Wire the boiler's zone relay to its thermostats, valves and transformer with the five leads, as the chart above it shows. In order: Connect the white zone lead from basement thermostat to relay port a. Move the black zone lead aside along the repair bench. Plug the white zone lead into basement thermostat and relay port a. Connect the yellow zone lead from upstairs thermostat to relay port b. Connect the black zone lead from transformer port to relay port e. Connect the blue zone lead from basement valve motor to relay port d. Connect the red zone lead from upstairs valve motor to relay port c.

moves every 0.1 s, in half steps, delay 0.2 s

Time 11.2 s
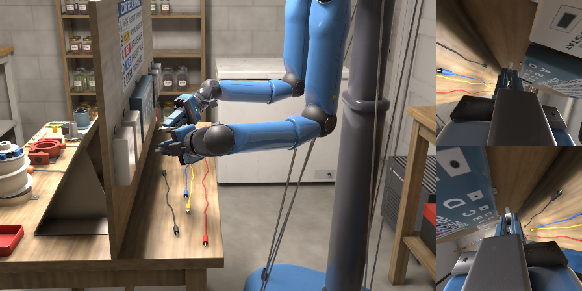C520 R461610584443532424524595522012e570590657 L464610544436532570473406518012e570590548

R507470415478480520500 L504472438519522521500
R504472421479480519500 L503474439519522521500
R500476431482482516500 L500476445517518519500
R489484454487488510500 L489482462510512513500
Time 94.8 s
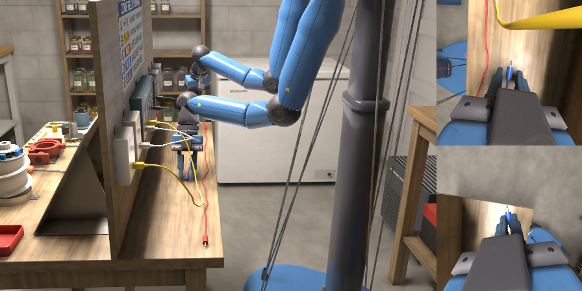C520 R476626717486593533593500538011e554589663 L477647575499591459400500503028e547587560

hold
hold
L499502499
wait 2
R494492489500492500500 L514480500503504500500
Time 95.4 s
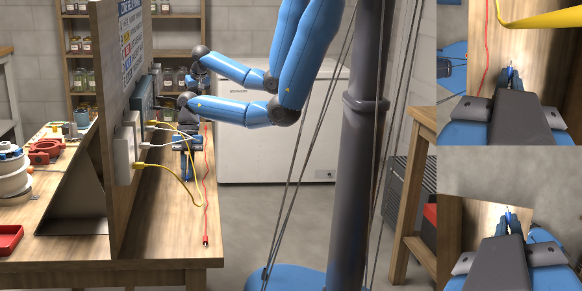C520 R476626717486593533593500538011e554589663 L477647575499591459400500503012e548587560

R488486478500486500500 L533464501503508500500
R487480468500480500500 L565468504506516500500
R485478461500474500500 L593480506507522498500
R484476459499472501500 L606486508508528500500
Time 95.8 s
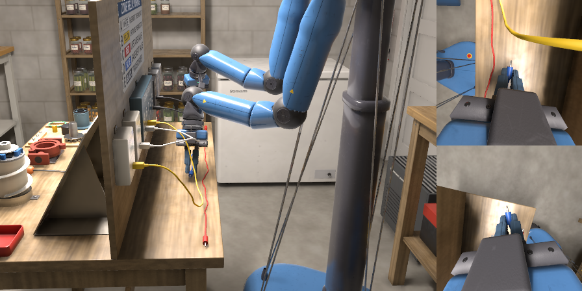C520 R475625714484593532590500544011e554589662 L482642575496592461400499507012e551588559

R484476459499472501500 L602484509510532498500
R484476462500472500500 L587478514510534498500
R482478461500472500500 L567472517511534500500
R482480461500472500500 L544468520510536501500
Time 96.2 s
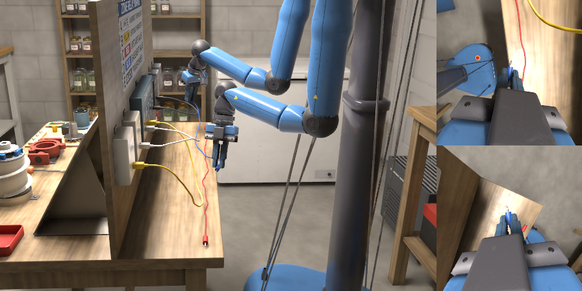C520 R471619705477593528578501562011e555589661 L504638577488594469404498529012e570590547

R485480461500470500500 L523464522510538501500
R486478462499470501500 L502460524507536501500
R488478463499472501500 L482458524504536504500
R489480465500472500500 L465454525503538506500
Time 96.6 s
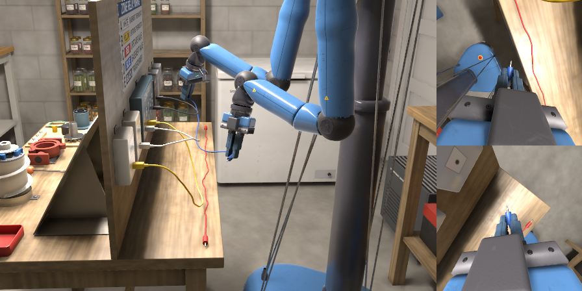C520 R468615698472593523565500576011e555589660 L512632581481596479414494551012e579589539

R488480466500472500500 L451452525503536506500
R487480465500472500500 L436452527502536507500
R488482466500472500500 L426452526499538507500
R491480466500472500500 L420452523496538507500
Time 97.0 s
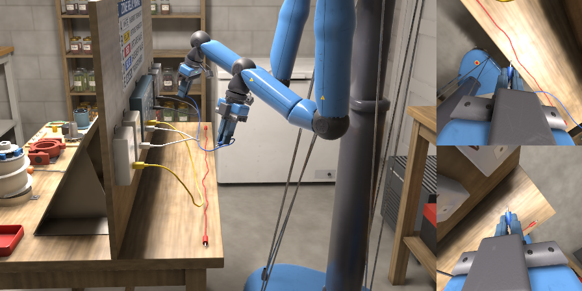C520 R465610689467593516545500590011e554589660 L503621588472596490435489575012e576590542

R491480466500472500500 L417454523493536507500
R491482469500472500500 L416456522493536507500
R491480472500472500500 L417458520492536506500
R490480473499472499500 L423462517489536506500
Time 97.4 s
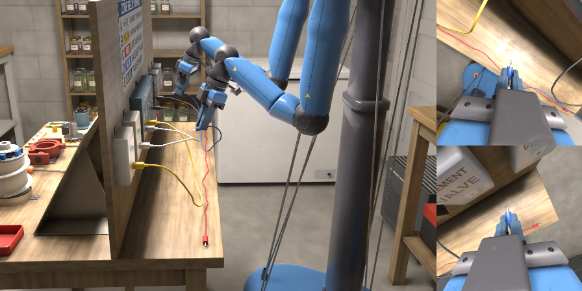C520 R463606682465593510527500596011e552589660 L487612592466594495456489589012e565590552

R488482475500472500500 L430466516489534506500
R488484478500476500500 L439472511490532504500
R484486482500482500500 L448480508490528504500
R479492491500488500500 L456488505494518503500
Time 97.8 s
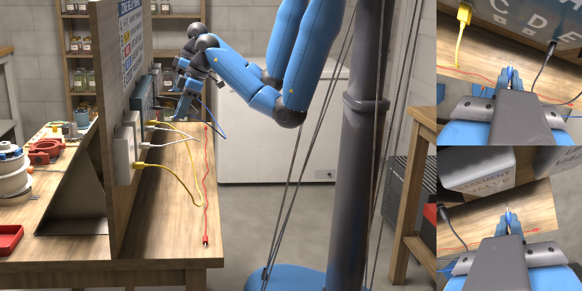C520 R461602676464593502506500600011e549588660 L470603596461592498482495598012e552588560

R476496496 L463492501
R480498498 L475496501499502501500
R490500499 L486500500
hold
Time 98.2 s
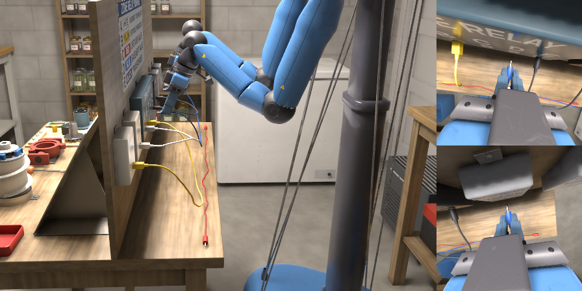C520 R456600674464593499496500600011e544587661 L459600597460591499496499600012e544585563

hold
hold
hold
hold
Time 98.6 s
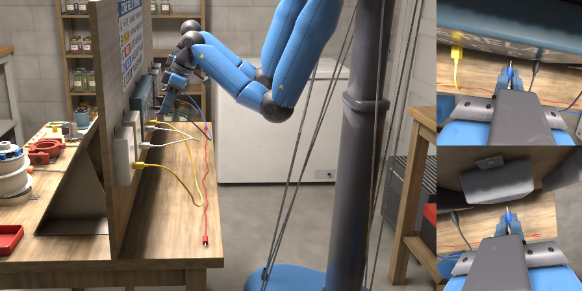C520 R455600674464593499496500600011e543587661 L458600597459591499496500600012e543585563

hold
hold
hold
hold
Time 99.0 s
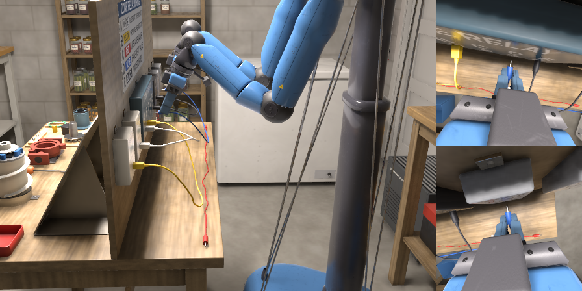C520 R455601674464593499496500600011e543587661 L458600597459591499496500600012e543585563

hold
hold
hold
hold
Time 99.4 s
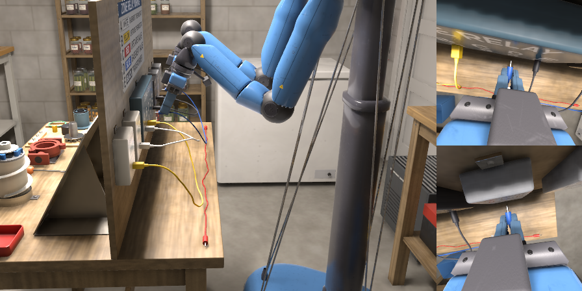C520 R455600674464593499496500600011e543587661 L458600597459591499496500600012e543585563

hold
hold
hold
hold
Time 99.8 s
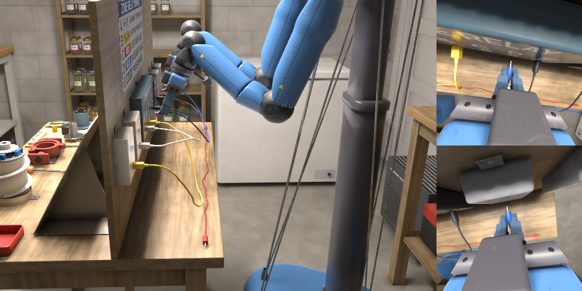C520 R455601674464593499496500600011e543587661 L458600597459591499496500600012e543585563

hold
hold
R496498499 L497498500
R490498499 L493498502
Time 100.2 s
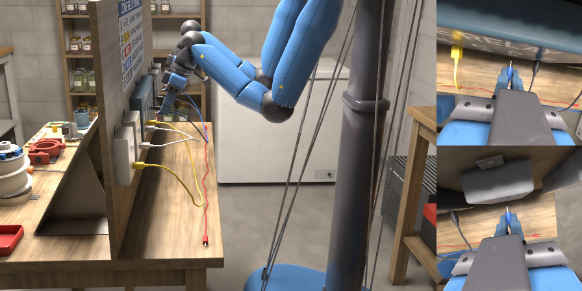C520 R455601674464593499496500600011e543587661 L458600597459591499496500600012e543585563

R489500500 L490498502
R489500500 L492500500
R490500499 L492500500
R490498499 L490498499
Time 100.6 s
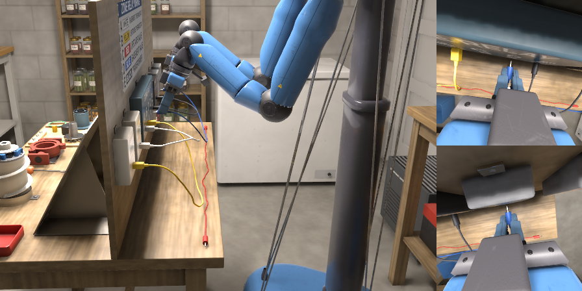C520 R453601673464593499496500600011e542587661 L456600597459591499496500600012e542585564

R490498499 L490498499
R489498500 L490500499
R486498500 L487500499
R483498500 L486500500
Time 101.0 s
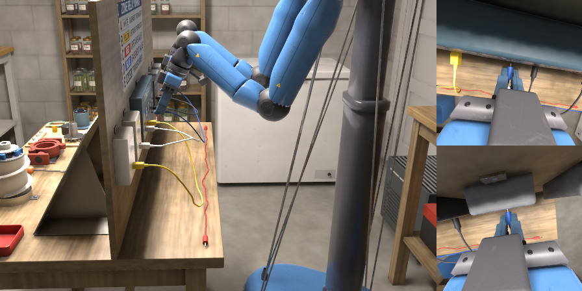C520 R452601673464593499496500600011e540586661 L455600597459591499496500600012e540584564

R483500500 L484500499
R482500499 L484500499
R479500499 L482500499
R476500499 L479500499
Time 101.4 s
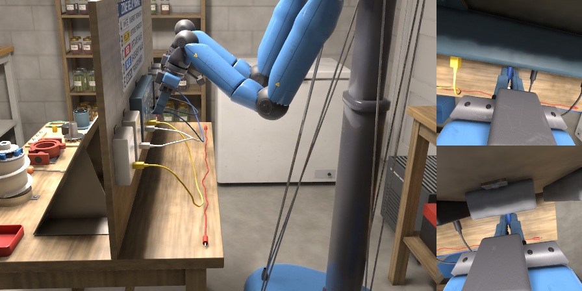C520 R450600673465594499496500600011e538585661 L453600597460592499496500600012e539583565

R472500501 L473500499
R470500499 L470500499
R470500499 L472500498
R492504500500500500500 L492504500500500500500
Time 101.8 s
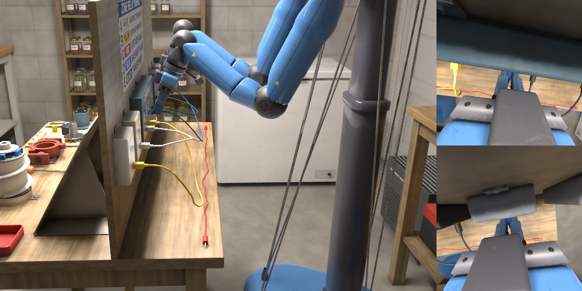C520 R449600673465594499496500600011e537585661 L452600597461592498496500600012e537583565

R492502500500500503500 L492502500500500503500
hold
hold
hold
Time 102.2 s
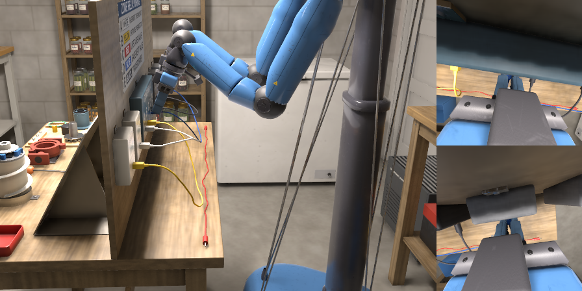C520 R449600673466594499496500600011e537585662 L452600597461592498496500600012e537583565

hold
R490498499500500506500 L491500497502500504500
R493498499 L494500497
R496498499 L496500499
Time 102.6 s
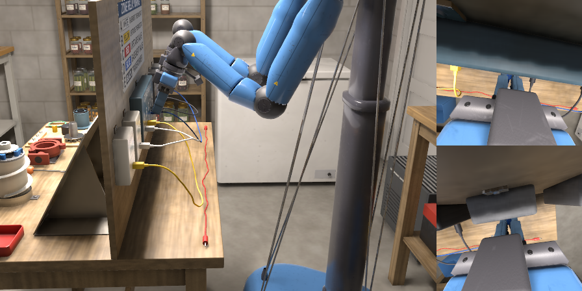C520 R449601673466594499496500600011e537585661 L452600597461592498496500600012e537583565

R499498499 L499500499
hold
hold
R499498499500500500515 L499500499500500500515
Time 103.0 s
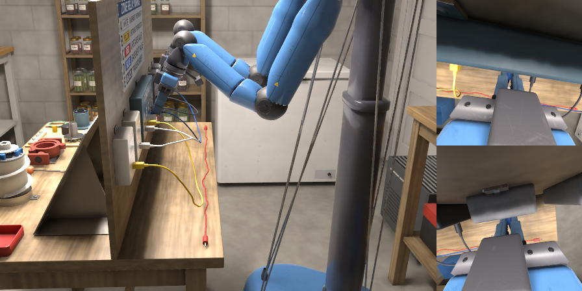C520 R449601673464593499496500600011e538585661 L452600597459591499497500600012e538583565

hold
hold
hold
hold
hold
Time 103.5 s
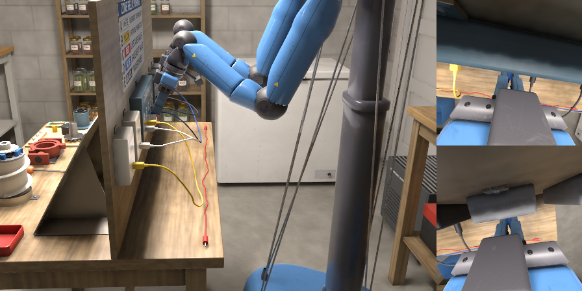C520 R449600673465594499496500600011e538585661 L452600597459591499497500600017e538583565

R510490501501500501496 L504492501
R527470504501502501500 L513482501
R544466506500510503500 L520478500500498500500
R558478511500522506500 L524478498
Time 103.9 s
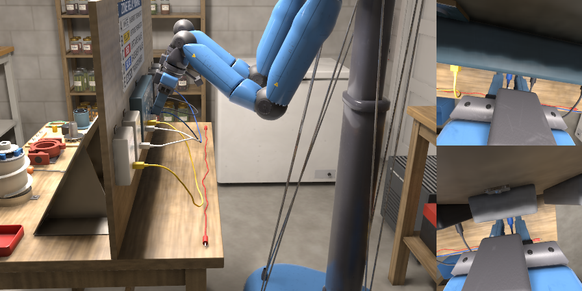C520 R449600673464593499496499600026e538585661 L452600597459591499497500600027e538583565

R567494517502530510500 L528482497499494501500
R564506520502534510500 L534486496499490504500
R560516521499534510500 L539490493500488506500
R551526524499534510500 L542494491499486507500
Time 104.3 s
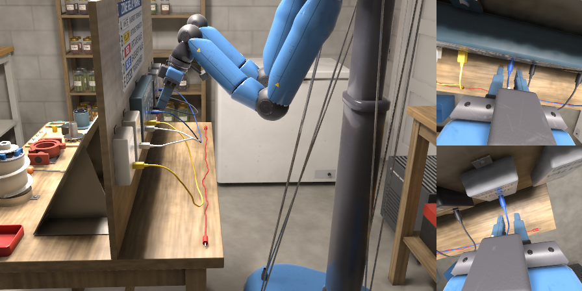C520 R461595676460591505511499599022e548588660 L457595597459591498494500600027e540584565

R546534527499536507500 L544500489497484506500
R540538527497536506500 L542504488497484506500
R536544526497536506500 L538506486499484507500
R530546526496536504500 L535508487499484507500
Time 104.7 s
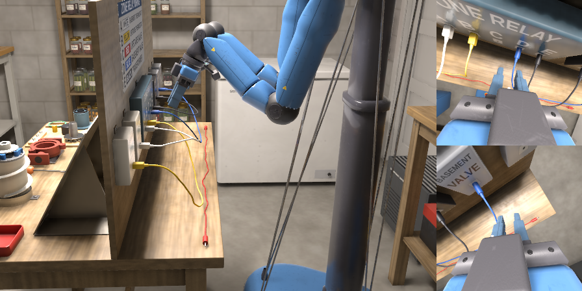C520 R472599680456589514533501594022e564590657 L465594595455589493485500599027e548586563

R526548525494534503500 L534512485499482507500
R523548525496536502500 L531516482499482507500
R522548524496536502500 L528520480499484504500
R517548522494536500500 L526522478499484504500
